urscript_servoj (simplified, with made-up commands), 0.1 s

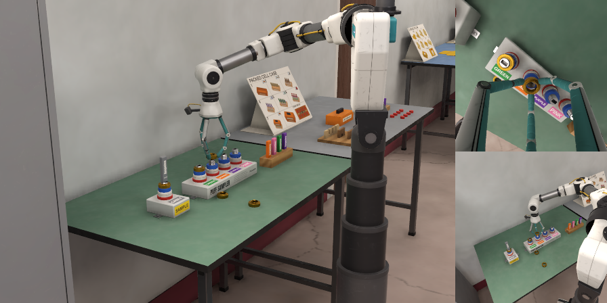R joints 73 57 -93 83 -98 72 -46, 531 -327 121, 0 0 -100, -27 -96 0, 33, tips 0 -23 199, 21 12 199, -19 11 199. Torso joints 473. Base. Camera 181 1844 795, 13 -95 -29, -99 -13 -2
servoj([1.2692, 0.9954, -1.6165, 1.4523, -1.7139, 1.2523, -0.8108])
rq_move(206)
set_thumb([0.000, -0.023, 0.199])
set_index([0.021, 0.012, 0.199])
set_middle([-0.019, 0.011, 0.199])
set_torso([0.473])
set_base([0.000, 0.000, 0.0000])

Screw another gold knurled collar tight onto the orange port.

servoj([1.2493, 0.9861, -1.6200, 1.4354, -1.7207, 1.2302, -0.8147])
rq_move(227)
set_thumb([0.000, -0.007, 0.194])
set_index([0.001, 0.001, 0.192])
set_middle([0.001, -0.001, 0.191])
set_base([0.000, 0.000, 0.0003])
